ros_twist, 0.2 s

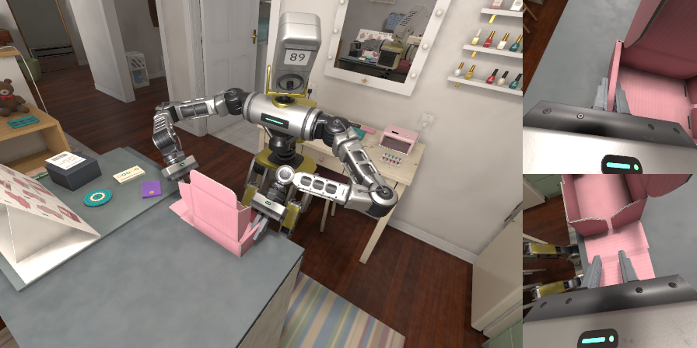R 437 -127 52, 8 63 -77, 99 -14 0, 31. L 471 143 38, 75 -7 -66, -8 -100 0, 9. Base. Camera 941 389 670, -71 -36 -60, -50 86 7

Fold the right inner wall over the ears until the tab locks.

right_twist: {linear: {x: -0.097, y: -0.207, z: -0.005}, angular: {x: -0.31, y: 0.08, z: 0.07}}
right_gripper: {position: 0.059}
left_twist: {linear: {x: -0.001, y: 0.003, z: 0.018}, angular: {x: -0.10, y: 0.03, z: 0.00}}
left_gripper: {position: 0.000}
cmd_vel: {linear: {x: 0.000, y: 0.000}, angular: {z: 0.00}}
